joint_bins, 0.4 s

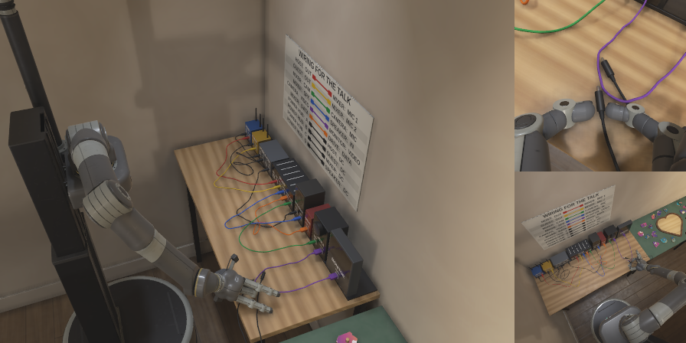R joints 88 77 29 97 42 28 -74, 472 -379 10, 68 25 -69, 45 -89 12, 12, tips 0 -19 158, 30 125 157, 0 17 160, -30 125 157. Torso joints 924. Base. Camera 155 -1349 1382, 26 72 -64, 94 -35 -1

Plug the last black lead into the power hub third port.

128 129 128 128 128 128 128 8 128 131 128 128 128 128 128 124 128 128 128 128 128 128 128 128
